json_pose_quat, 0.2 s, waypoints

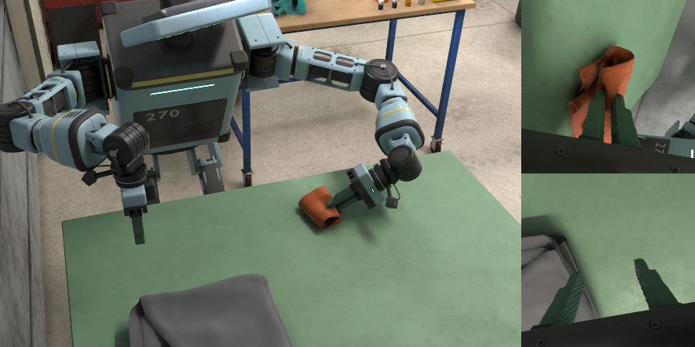R 598 -194 164, 9 -1 -100, -99 6 -9, 61. L 507 303 38, -10 -85 -52, -8 -51 86, 9. Base. Camera 1702 -267 1091, -77 24 -59, 30 95 0
{"right": {"position": [0.598, -0.194, 0.164], "rotation": [0.031, -0.683, 0.729, -0.034], "gripper": 0.061}, "left": {"position": [0.507, 0.303, 0.038], "rotation": [0.491, 0.869, -0.058, -0.026], "gripper": 0.009}, "base": [0.000, 0.000, 0.000]}

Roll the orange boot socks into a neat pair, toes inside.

{"left": {"position": [0.507, 0.304, 0.039], "rotation": [0.491, 0.869, -0.059, -0.025], "gripper": 0.019}}
